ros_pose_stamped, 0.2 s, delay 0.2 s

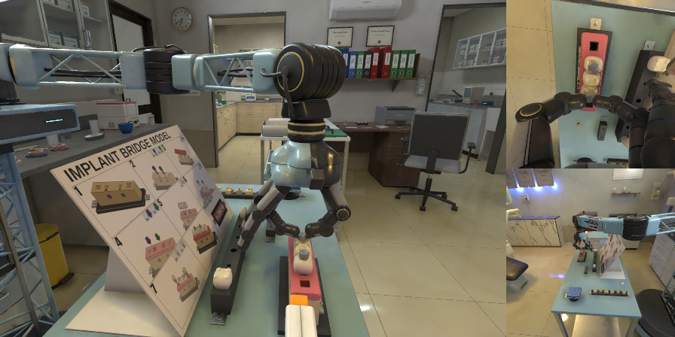R 897 -40 966, 0 0 -100, -98 -17 0, 8, tips 0 -18 157, 30 103 172, 0 13 160, -30 103 172. Camera 917 -481 1224, -23 93 -29, 97 23 -1
pose: {position: {x: 0.8971, y: -0.0397, z: 0.9657}, orientation: {x: 0.766, y: -0.642, z: 0.001, w: 0.002}}
gripper: {position: 0.0084}
thumb: {thumb_x: 0.0000, thumb_y: -0.0184, thumb_z: 0.1569}
index: {index_x: 0.0303, index_y: 0.1028, index_z: 0.1721}
middle: {middle_x: 0.0000, middle_y: 0.0132, middle_z: 0.1596}
ring: {ring_x: -0.0303, ring_y: 0.1030, ring_z: 0.1719}

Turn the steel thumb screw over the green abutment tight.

pose: {position: {x: 0.8973, y: -0.0392, z: 0.9646}, orientation: {x: 0.655, y: -0.756, z: 0.001, w: 0.001}}
gripper: {position: 0.0000}
thumb: {thumb_x: 0.0000, thumb_y: -0.0167, thumb_z: 0.1560}
index: {index_x: 0.0303, index_y: 0.1025, index_z: 0.1723}
middle: {middle_x: 0.0000, middle_y: 0.0098, middle_z: 0.1585}
ring: {ring_x: -0.0303, ring_y: 0.1031, ring_z: 0.1718}
